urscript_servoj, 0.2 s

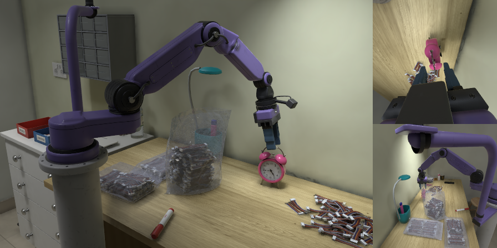R joints -17 -10 55 75 -18 45 -106, 597 222 156, 19 -14 -97, 58 82 0, 44. Camera 201 -826 564, 9 95 -30, 100 -10 0
servoj([-0.2971, -0.1663, 0.9574, 1.3030, -0.3059, 0.7918, -1.8548])
rq_move(136)

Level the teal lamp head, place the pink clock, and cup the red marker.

servoj([-0.3122, -0.1685, 0.8725, 1.3433, -0.2998, 0.8668, -1.7871])
rq_move(138)
